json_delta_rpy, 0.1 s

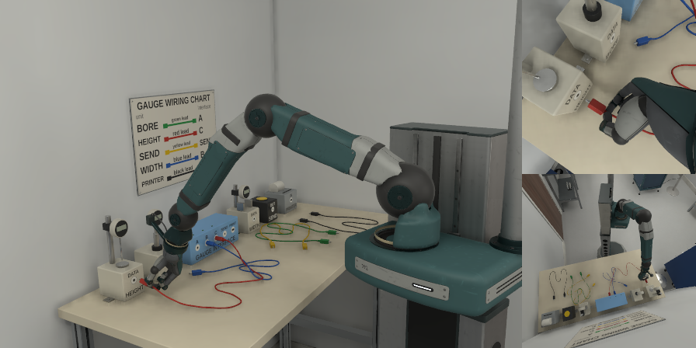R 343 -594 39, 70 -19 -69, -71 -29 -64, 0, tips 18 39 106, 19 52 108, 7 45 63. Base. Camera 931 569 626, -63 -74 -22, -76 65 -3

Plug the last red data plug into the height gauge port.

{"arm": {"thumb": {"thumb_x": -1.0, "thumb_y": -3.0, "thumb_z": 3.0}, "index": {"index_x": -1.0, "index_y": 3.0, "index_z": 3.0}}}
